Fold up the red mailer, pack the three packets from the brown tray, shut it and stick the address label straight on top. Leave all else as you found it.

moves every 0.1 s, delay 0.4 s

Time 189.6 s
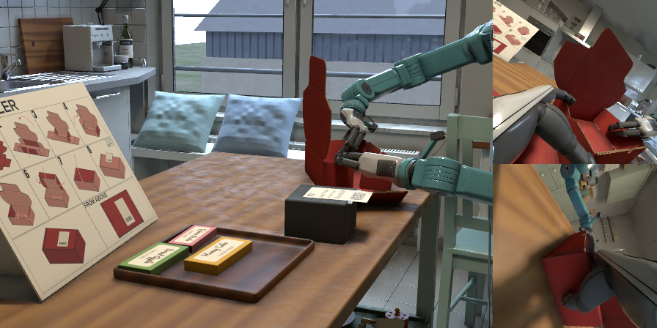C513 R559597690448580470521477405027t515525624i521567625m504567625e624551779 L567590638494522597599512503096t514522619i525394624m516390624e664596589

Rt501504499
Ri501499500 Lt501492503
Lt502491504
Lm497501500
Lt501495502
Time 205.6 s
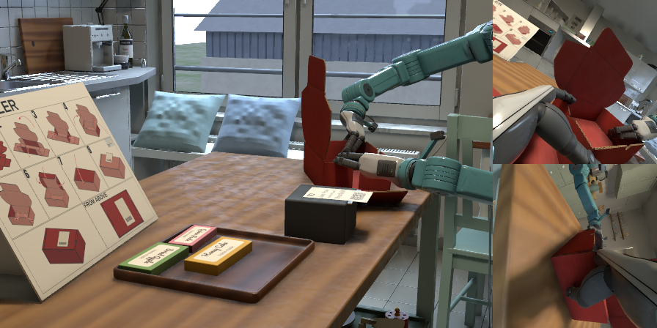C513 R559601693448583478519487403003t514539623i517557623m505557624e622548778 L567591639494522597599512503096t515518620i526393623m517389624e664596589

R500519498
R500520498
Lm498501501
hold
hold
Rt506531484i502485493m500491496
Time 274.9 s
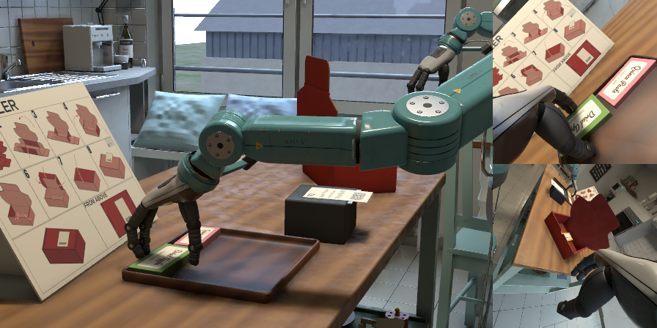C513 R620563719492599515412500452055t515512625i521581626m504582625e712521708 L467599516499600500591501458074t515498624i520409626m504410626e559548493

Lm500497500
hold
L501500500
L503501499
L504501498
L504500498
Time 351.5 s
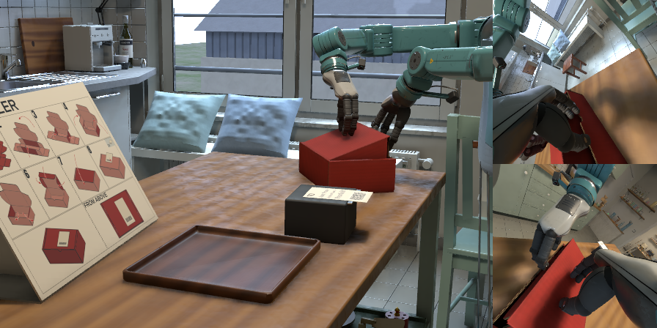C513 R559575671500600500515500401042t515518624i521576626m504576625e591527754 L581583662470595493522500402044t515483624i521424626m504423626e629529577

R504512501500499500500 L515478484504490497500
R504514501 L510476475504491498500e523487477
R503513501i501500500 L506475472504491498500e524486479
R502512501 L504475471504491498500e526488479
R502512501 L504477473504492498500
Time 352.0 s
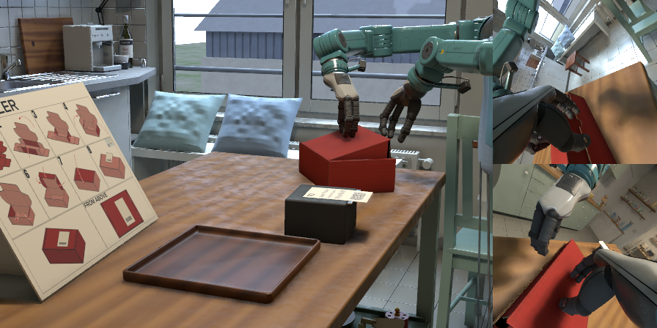C513 R560578672500600500515500401043t515518624i521577626m504576625e592529755 L589575660475596493534502406044t515483624i521424626m504424625e633527573

R502511500i500499500 L502486483503495498500
R501508500 L501495494501498499500
R500505500
hold
hold
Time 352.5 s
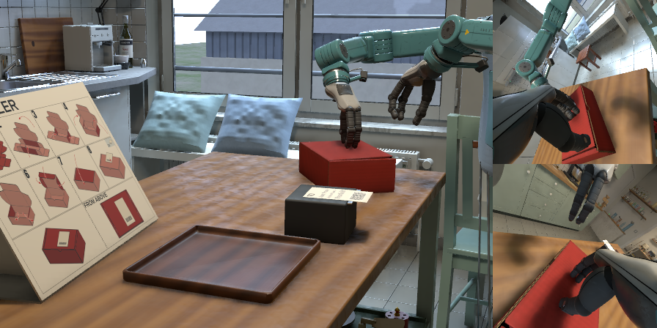C513 R561584672500600500515500401043t515518624i522577626m504576625e592532756 L591564647478598496547507412044t515483624i521424626m504424625e645521563

hold
Ri499499500
L499501501
hold
Rt500500501m500501501 L499500500
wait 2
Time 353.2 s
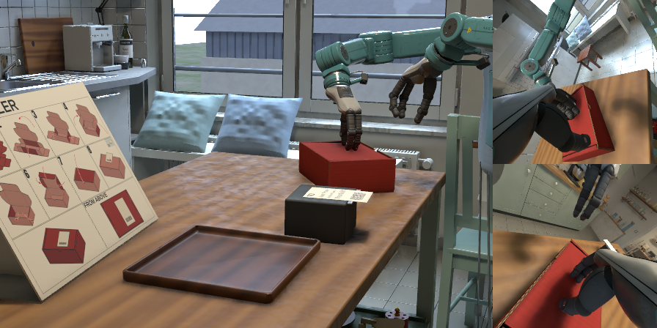C513 R562584672500600499516499401043t515518624i521576626m504575625e592532756 L591564647478598496547507412044t515483624i521424626m504424625e644521563

R500494501 L496498476505495500500t500498500i500502499m500502500
R500484501 L492496453511490499500t501494499i500505499m500501500
R500475499500500500500e499485500 L491496441514488499500t500498500i500501500m500501500
R498476501e499484500 L491496442513488499500t501494500i500503500m500502500
R488482512499501501500t500500499m500500499 L491497443512488500500t500501500i500499500m500501500
R479489522498501501500 L491498443511488501500t500502500i500499500
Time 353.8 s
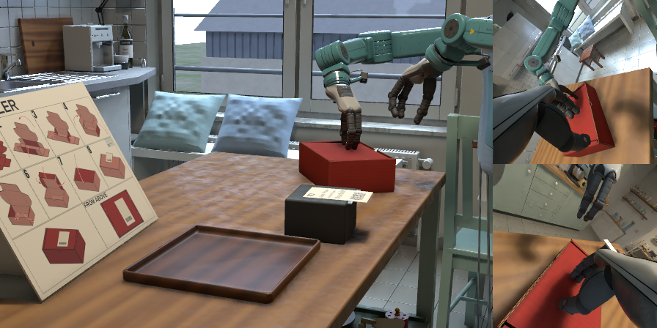C513 R562582672500600500516500401043t515518625i521575626m504576626e592531756 L589563638479598502553513416040t515481624i521427625m504425625e653523558

R474491527497501502500 L492499443509489502500
R474492527497501502500 L493501444507489502500
R473492527498501502500 L493503444505488503500
R474492527498501502500 L493504444503488504500
R475492527498501502500 L494505444502489504500
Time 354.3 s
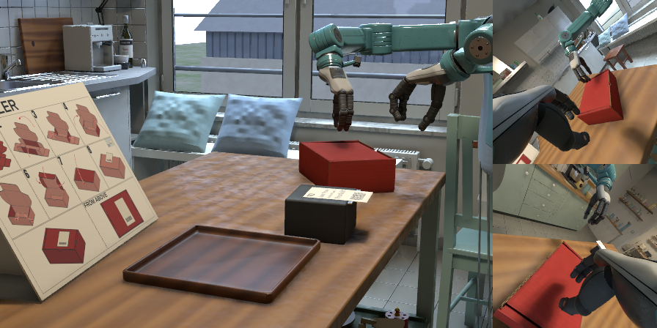C513 R555573679498600497515498401043t515518624i521575626m504576625e592527760 L584561608477595518569530434039t515480624i521427625m504426625e675525551

R476492525498501502500 L495505445502489504500
R484495516498501501500 L494505445502489504500
L494506445502489504500
L494507446503489506500
L494509449503489507500
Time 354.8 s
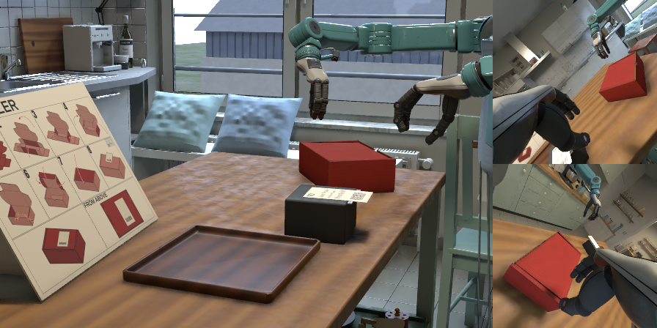C513 R541568694494600493513494401043t515518624i521575626m504576625e593527763 L580563579467592519579539452039t515480624i521426625m504426625e684525550

L496509466502493506500
L497507486502497505500
L498506495501498504500
L498506496501499504500
L498507496501499504500
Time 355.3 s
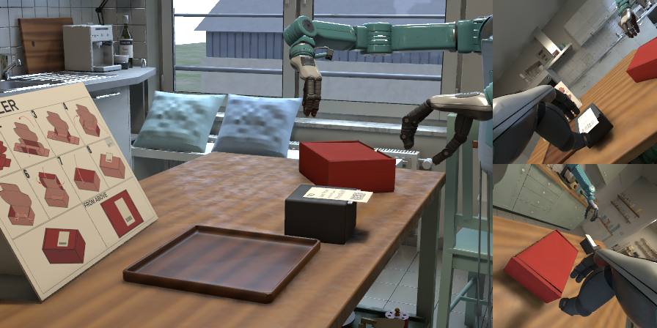C513 R540568695494599492513493401043t515518624i521575626m504576625e593527764 L576567553455587518581549468039t515480624i521426625m504426625e685527550

L498506497501499504500
L496505498501500504500
L496505498501500504500e497512501
Re500496501 L498508496502499504500e501521503
L499513496503499507500e503530505
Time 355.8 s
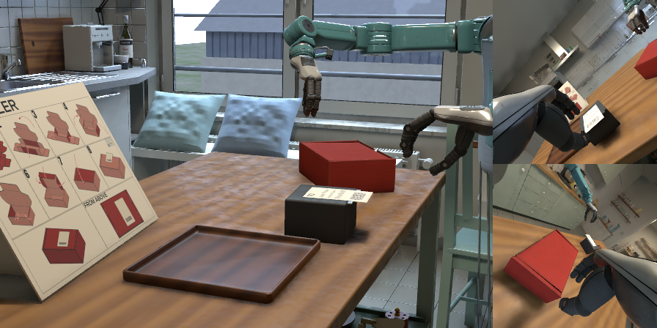C513 R540568695494600492513493401043t515518624i521575626m504576625e593527764 L574570550448583519578555472039t515480624i521426625m504426625e684529550

L498517497504499510500e500536507
L497519499504499512500e499541510
L494523501505499514500e494549516
L490527502505500517500e485559526
L483526504505500516500e473556531
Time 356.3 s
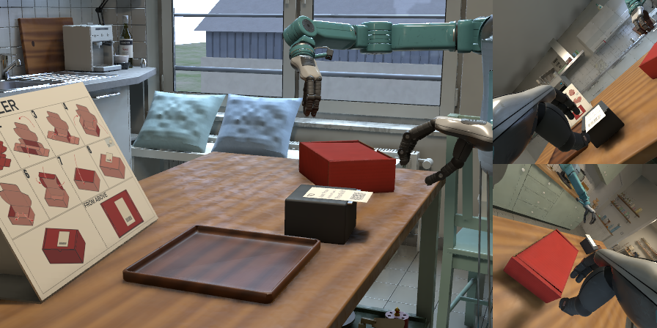C513 R540568695494599492513493401043t515518624i521575625m504576625e593526764 L573575549438576522571565475039t515480624i521426625m504426625e684541552

L476522507504499512500e465542531
L479512508502499507500e471523521
L488505506e485510511
Le496504503
L499499500500500500500
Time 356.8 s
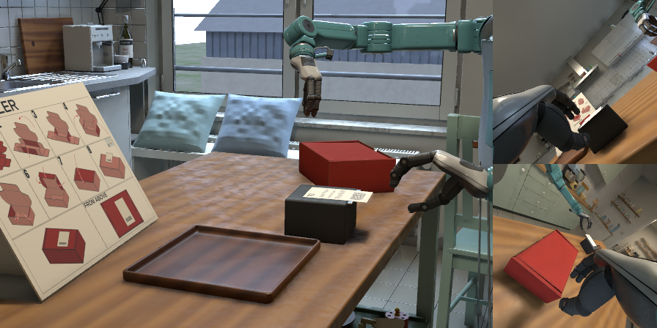C513 R540568695494600492513493401043t515518624i521575625m504576625e593526764 L565586551421555527552583482039t515480624i521426625m504426625e674567565

hold
hold
hold
hold
L494501502
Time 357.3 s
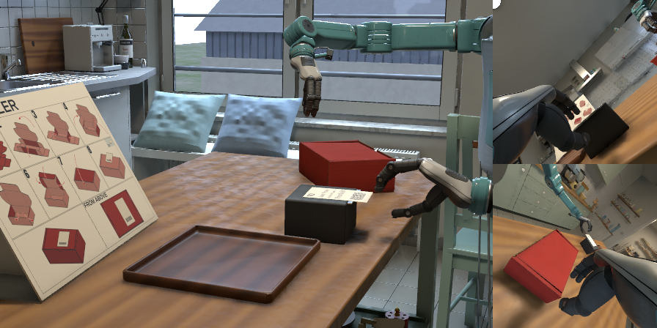C513 R540568695494600492513493401043t515518624i521575626m504576625e593526764 L562587553420553528550585483039t515480624i521426625m504426625e670570568

L488501505e487504507
L484500507e484506510
L485499506e484504509
L485499506
L487500506
L491500504
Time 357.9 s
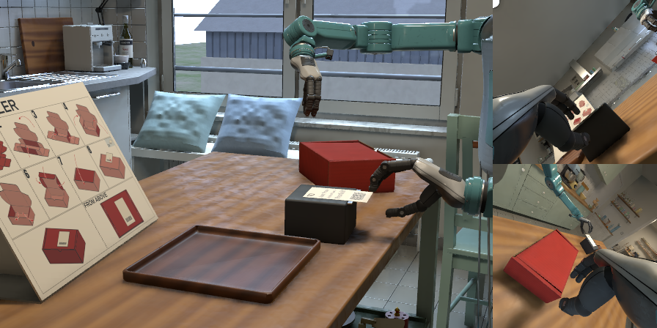C513 R540568695494600492512493401043t515518624i521575625m504576625e593526764 L558588554420553528550585483039t515480624i521426625m504426625e666571571

hold
hold
hold
hold
Lt500498500i500502500m500502500
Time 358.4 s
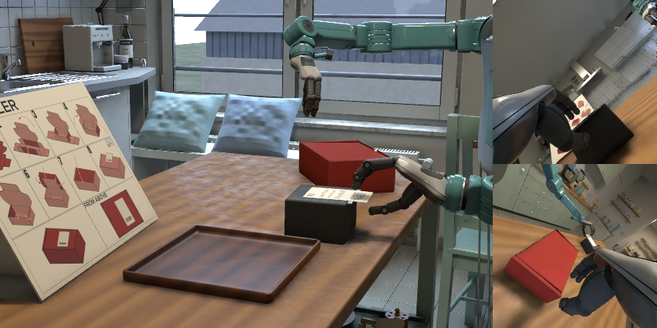C513 R540568695494600492513493401043t515518624i521575626m504576625e593526764 L552587557420553528550585483039t515480624i521426625m504426625e661571573

Lt500496500i500504500m500504500
Lt500496500i500504500m500504500
Lt500496500i500504500m500504500
Lt500497500i500504500m500504500
Lt500497500i500504500m500504500
Lt500497500i500504500m500504500
Lt500497500i500504500m500504500
Lt500497500i500504500m500504500
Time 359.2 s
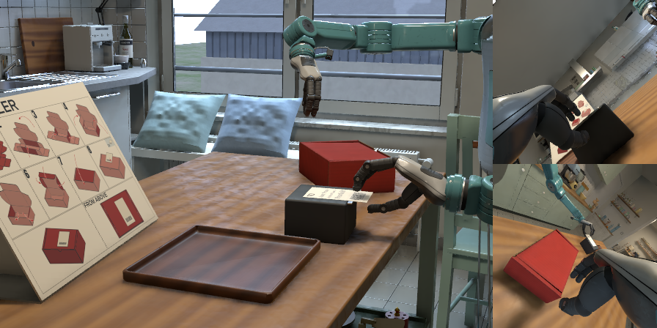C513 R540568695494600492513493401043t515518624i521575626m504576625e593526764 L552587557420553528550585483029t515476624i521431625m504431625e661571573

Lt500496500i500504500m500504500
Li500504500m500504500
Lt500496500i500505500m500504500
Lt499496500i500505500m500504500
Lt499496500i500505500m500504500
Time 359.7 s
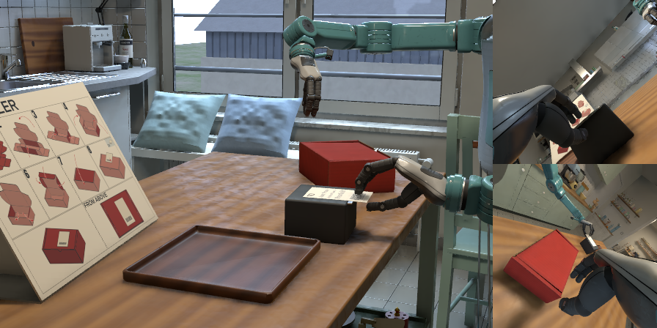C513 R540568695494600492513493401043t515518624i521575626m504576625e593526764 L553587557420553527550585483019t516471624i521438625m504437625e661571573

Lt500496500i500505500m500505500
Lt500496500i500505500m500505500
Lt500496500i500500499m500505500
Lt500496500i500499499m501500500
L500502500t500497499i499504499m500501499
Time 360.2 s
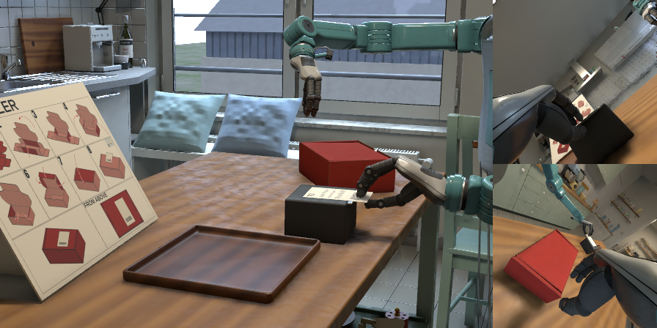C513 R540568695494600492513493401043t515518624i521575626m504576625e593526764 L552587557420553528550585483007t515466624i521445626m504444625e661571573

Lt501493497i499508498m500504498
Lt501489496i499511497m500506497
Lt501489496m501506497
hold
Lt501489496
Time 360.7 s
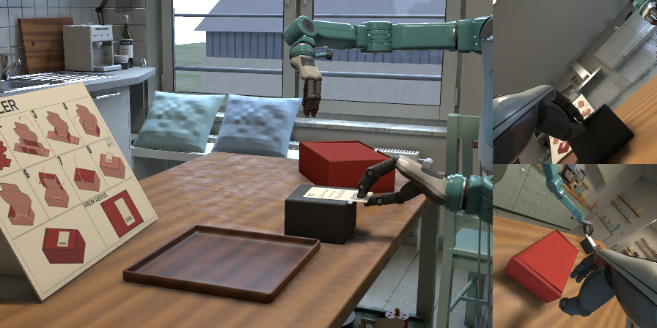C513 R540568695494600492513493401043t515518624i521575626m504576625e593526764 L553587557420553527550585483002t515462624i521446626m504445626e661571573

hold
hold
hold
hold
hold
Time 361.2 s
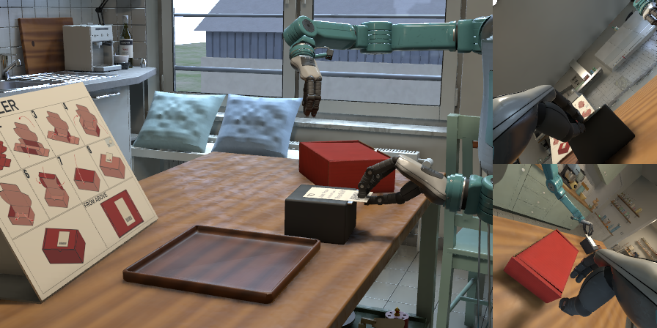C513 R540568695494600492513493401043t515518624i521575626m504576625e593526764 L553587557419552528550585483000t515462624i521448626m505447625e661571573

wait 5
L501502500
L504500499
L509498497
L515495495
L522492493t501491497i499511495m500504498
L524491492e523504495
L522491492
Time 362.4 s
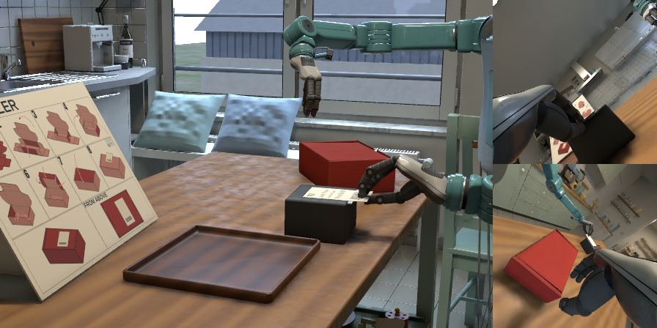C513 R539568695494600492512493401043t515518624i521575626m504576625e593526764 L553586557419552528550585483000t515461624i521448626m505447625e662571572

L523490493i499507497m500502499
L525486492
R501500500 L526482492500500498500
L525477492499500495500e527488489
L517472494497500490500
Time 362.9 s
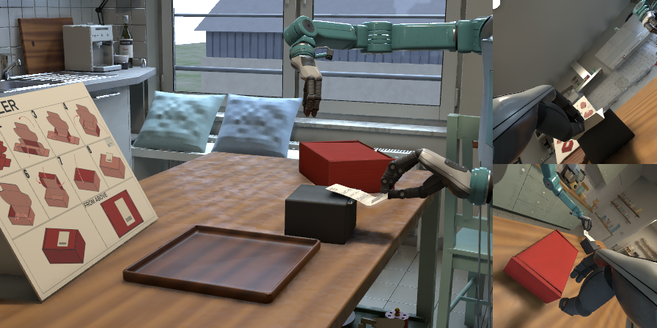C513 R540568695494600492513493401043t515518624i521575626m504576625e593526764 L564583553420553527550585483000t515461623i521451624m504448624e675572569

L509469497495500485500
L502470501494501482500
L498472506494501481500
L496472515494499481500
L496475526495498482500
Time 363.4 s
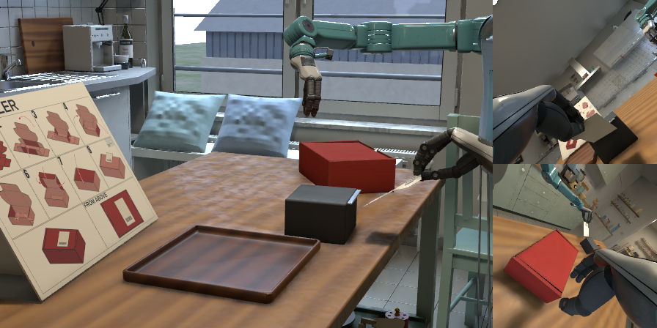C513 R540568695494599492513493401043t515518624i521575626m504576625e593526764 L575571549426562525559578480000t515461623i521451625m504448624e687561560

L498482540497497487500
L498489550498497491500
L497493556499497493500
L496493557499496495500
L496494557499496495500
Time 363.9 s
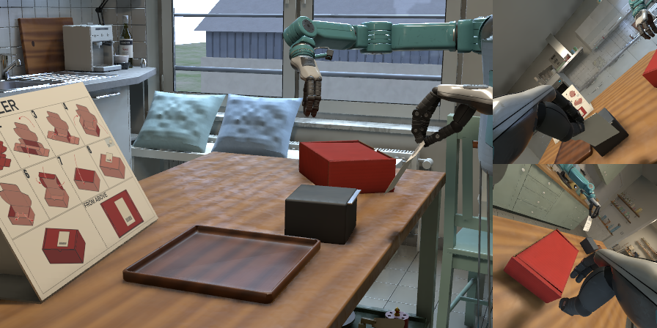C513 R540568695494600492513493401043t515518624i521575626m504576625e593526764 L575558557450585516581552474000t515461623i521451625m504448624e688533551

L496494557499496495500
L496494556500496496500
L495495555500496498500
L495497553499495501500
L495500552499494504500
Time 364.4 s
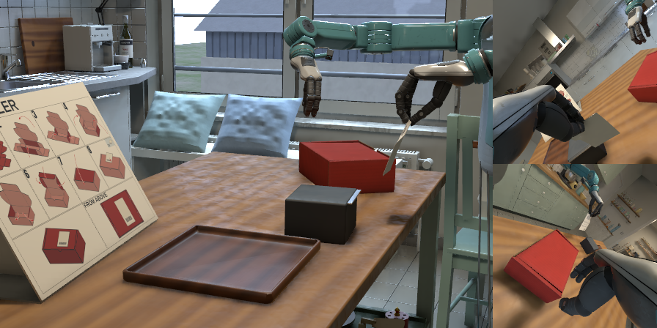C513 R540568695494600492513493401043t515518624i521575626m504576625e593526764 L575555586460591510588541477000t515461623i521451625m504448624e680538552

L494503550500493508500
L494504548500492512500
L493506547499492515500
L493507547499491517500
L492508546500491518500
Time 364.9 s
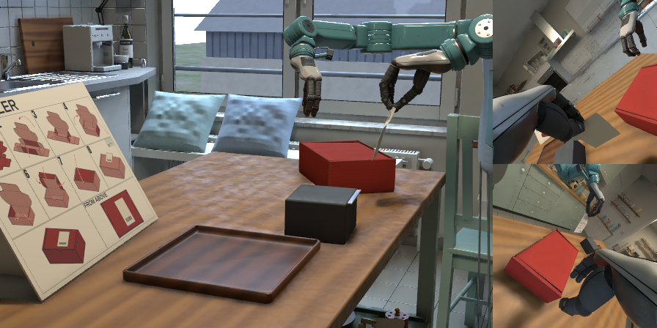C513 R540568695494600492513493401043t515518624i521575626m504576625e593526764 L573553614458591505589542485000t515461623i521451625m504448624e659553562

L492508546500491519500e484536547
L492509546499491519500e487531549
L492509546499491518500e490528551
L492508546500491518500e493523552
L493508544500492518500e494517548
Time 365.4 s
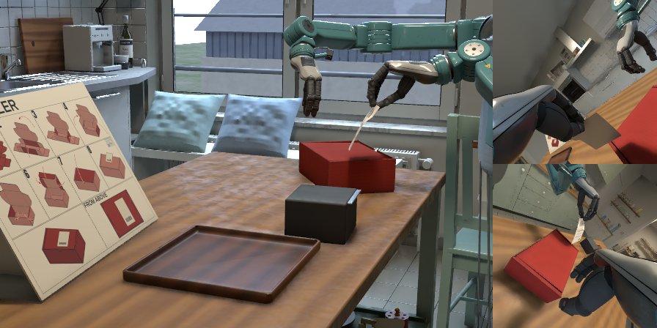C513 R540568695494600492513493401043t515518624i521575626m504576625e593526764 L569556639434575498575566499000t515461623i521451625m504448624e647573584

L495505532499494513500t502490497m500502500e493507532
L497503517498496508500e493500515
hold
L500501501500500501500
hold
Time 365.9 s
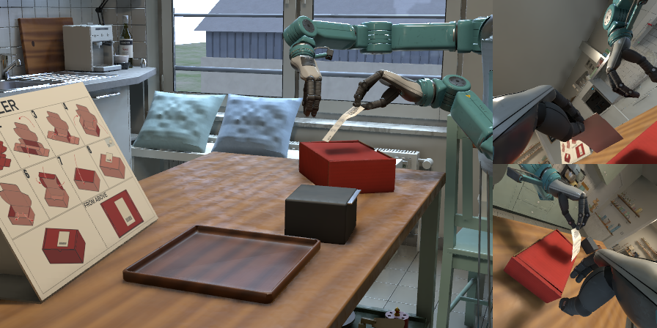C513 R540568695494600492513493401043t515518624i521575626m504576625e593526764 L564560663415551486551586509000t515461623i521451625m504448624e643583608

hold
L500504499504497501500
L501509498507493501500
L502511499508492501500
L502509499507494502500
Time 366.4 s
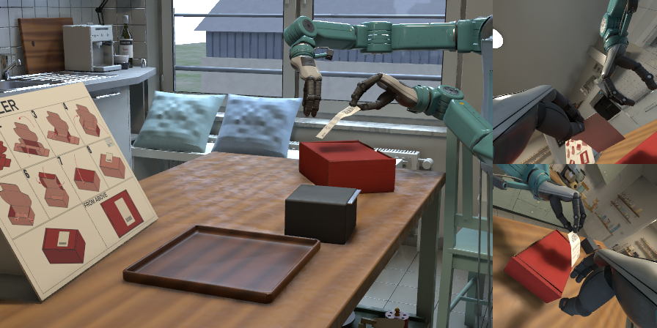C513 R540568695494600492513493401043t515518624i521575626m504576625e593526764 L564560665413547483546588509000t515460624i521450625m504448625e642582610

L501506499504497501500
L500504499
hold
hold
hold
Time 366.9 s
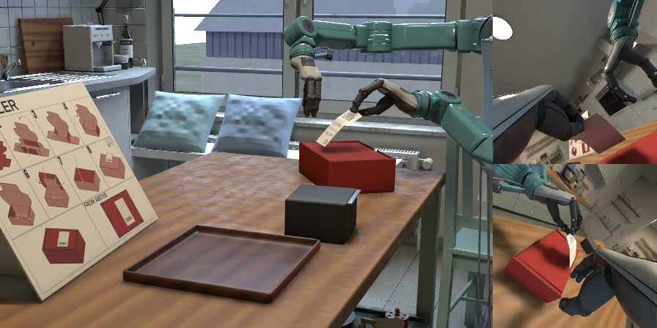C513 R540568695494600492513493401043t515518624i521575626m504576625e593526764 L565564664414547480542587524000t515460624i521450625m504448625e645585615

hold
hold
L500499500
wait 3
R502501487501500499500 L501506500
R505503474502499499500 L502512501
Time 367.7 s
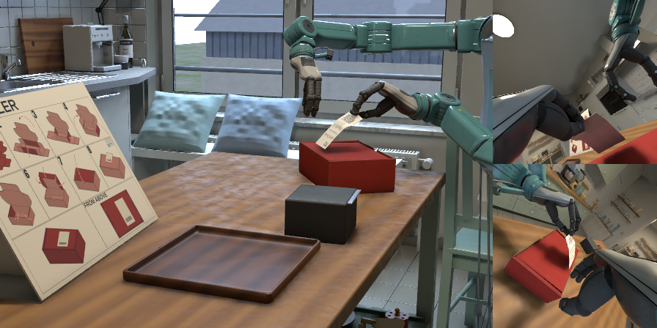C513 R540568695494600492513493401043t515518624i521575626m504576625e593526764 L565565664414547480543587524000t515460624i521450625m504448625e645586615

R507503467503499499500 L505515500
R507503467502499499500 L508516501
R507503468502499498500 L509517502e507504498
R507504468502499498500 L510517503e506504499
R507503468502499499500 L509517502e507504500
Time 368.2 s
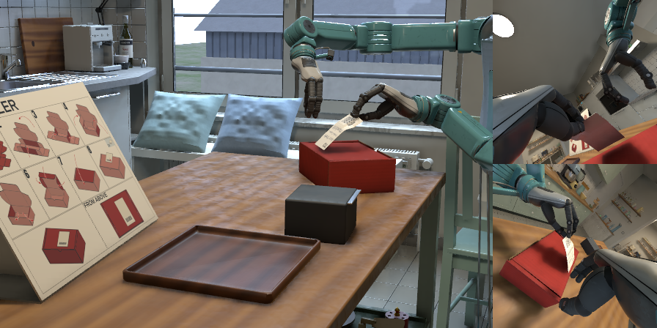C513 R541569688495600494513495401043t515518624i521575625m504576625e592526757 L565568664414547480542587524000t515460624i521450625m504448625e647587615

R507503468502499499500 L509517502e508504500
R507503468502499499500 L507516501
R507505470502500499500 L504514501
R506511481501500499500 L501508500
R506519494
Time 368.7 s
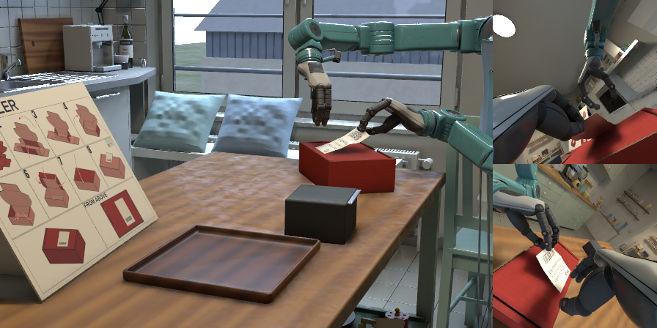C513 R544570671498600498515498401043t515518624i521575625m504576625e591526741 L570577665414547480542587524000t515460624i521450625m504448625e651589614

R506523502 Lt502491497m500503498
R506522503e499509510
R504518501
R502514500 L500500500
R501512500
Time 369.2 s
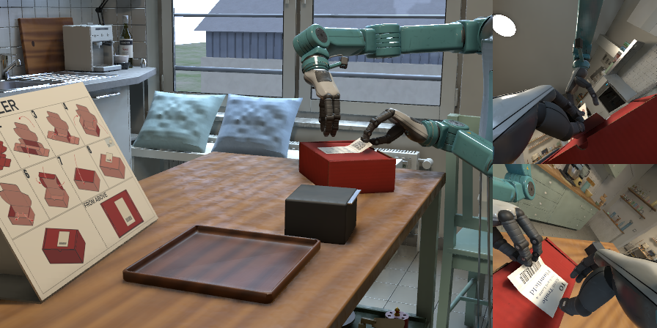C513 R548577662500600500516500401043t515518624i521575626m504576625e592529735 L572581666414547480542587524000t515460624i521450625m504447625e652590614

R500511500
Ri501501500
hold
R499509501i501502500m500500501
Rt500501501
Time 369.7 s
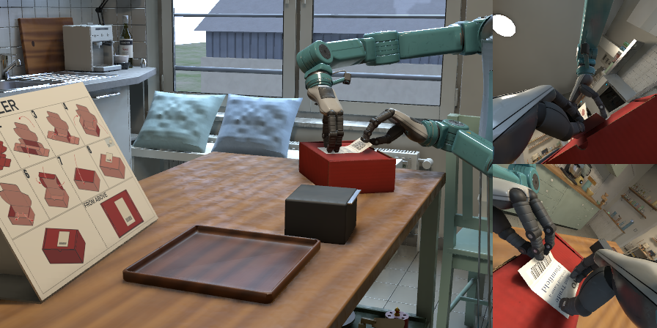C513 R549584662500600499515499401043t515518624i521575625m504576625e592532736 L572581666414547480542587524000t515460624i521450625m504448625e652590614

hold
Ri500502500
Ri499500500
Rt499502500
hold
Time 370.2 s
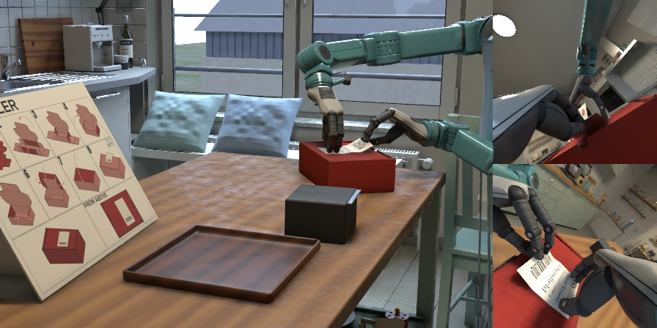C513 R549584662500600500515500401043t515517624i522576625m504575625e592532735 L572581666414547480542587524000t515460624i521450625m504448625e652590614

L498501500
Rm499501501
hold
hold
Rm500502501 L498499500t501495499i500503499m500502500
